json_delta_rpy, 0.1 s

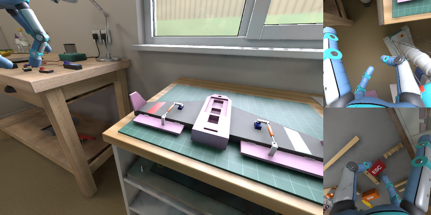R 400 -666 47, 0 0 -100, -27 -96 0, 37, tips 0 -25 123, 96 0 108, 0 25 123, -96 0 109. L 398 253 196, 0 0 -100, 24 -97 0, 26, tips 0 20 123, 96 0 108, 0 -19 123, -93 0 111. Base. Head 2 28. Camera 168 4 233, 89 4 -46, 4 -100 0

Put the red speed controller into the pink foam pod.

{"right": {"position": {"x": -0.7, "y": 1.0, "z": -4.6}, "rotation": {"roll": -0.1, "pitch": 0.2, "yaw": 0.2}}, "left": {"grip": 0.20}}
